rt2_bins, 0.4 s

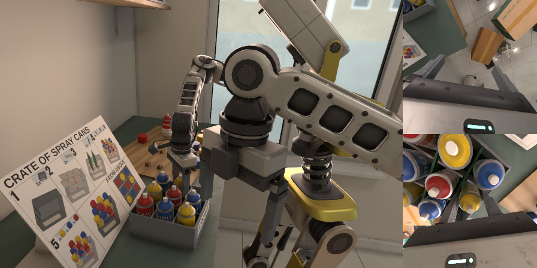R 432 -7 93, 0 0 -100, 37 -93 0, 56. L 386 395 308, 0 0 -100, -57 82 0, 110. Base. Camera 496 709 566, -15 -91 -38, -99 14 6

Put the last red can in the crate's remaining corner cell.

0 128 127 139 128 128 128 114 128 128 128 128 128 128 0 128 128 128
